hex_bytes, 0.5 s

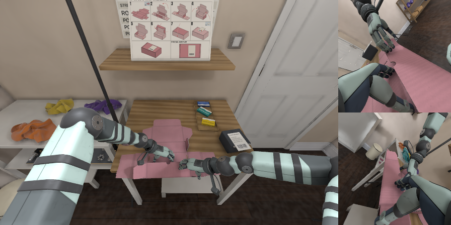R 99 634 270, -13 99 7, -89 -15 43, 81, tips 12 -10 103, 18 89 104, 3 90 105, -11 90 102. L -31 663 349, 3 100 2, -100 3 -4, 81, tips 12 10 103, 18 -89 104, 4 -89 105, -11 -90 102. Base. Head 0 42. Camera 1456, 0 67 74, 100 0 0

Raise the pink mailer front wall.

7EE7DA7FA8008008000008008008008008008008008008008008008008008008008008008001DD80F80A7F68008008008007EA811800800800800800800800800
